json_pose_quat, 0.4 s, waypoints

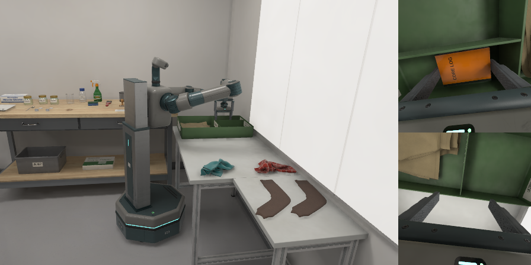R 564 -216 980, 0 0 -100, 90 -43 0, 128. L 759 2 815, 0 0 -100, -90 43 0, 124. Base. Camera -902 -1870 1536, 57 76 -31, 81 -58 4
{"right": {"position": [0.564, -0.216, 0.980], "rotation": [0.000, 0.845, 0.535, -0.001], "gripper": 0.128}, "left": {"position": [0.759, 0.002, 0.815], "rotation": [0.002, -0.535, 0.845, 0.001], "gripper": 0.124}, "base": [0.000, 0.000, 0.000]}

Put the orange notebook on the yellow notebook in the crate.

{"right": {"position": [0.565, -0.216, 0.979], "rotation": [0.001, 0.845, 0.535, -0.001]}, "left": {"position": [0.759, 0.002, 0.813], "rotation": [0.001, -0.535, 0.845, 0.001], "gripper": 0.126}}
